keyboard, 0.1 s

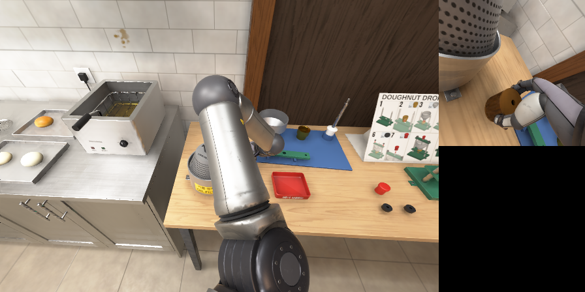R 125 579 499, -1 100 0, -31 0 95, 47, tips 13 9 105, 20 69 105, 5 69 105, -8 34 51. Base. Head -61 45. Camera 647, 0 71 71, 100 0 0

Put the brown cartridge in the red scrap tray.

> d16 r7 s9 x15 ring 0 0 -1
